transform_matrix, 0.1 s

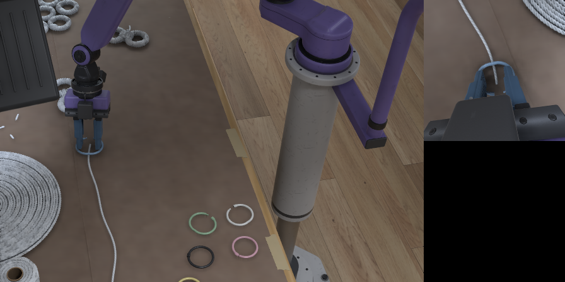R 528 -27 784, 8 33 -94, 97 -24 0, 31. Camera 578 1119 1964, -20 -67 -72, -97 24 5
matrix: 0.229 0.970 0.084 0.528 0.911 -0.244 0.331 -0.027 0.342 0.000 -0.940 0.784; gripper: 0.031

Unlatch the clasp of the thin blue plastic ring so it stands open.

matrix: 0.229 0.970 0.084 0.528 0.912 -0.244 0.331 -0.027 0.341 0.001 -0.940 0.780
